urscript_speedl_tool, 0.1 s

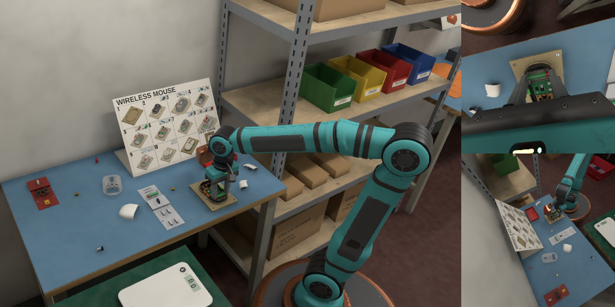R 41 985 1123, 0 100 0, -82 0 -57, 42. Camera 1829, 5 58 81, 100 -8 0

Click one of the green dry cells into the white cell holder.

speedl(in_tool([0.000, -0.008, 0.011, 0.00, 0.00, 0.00]), a=5)
rq_move(180)
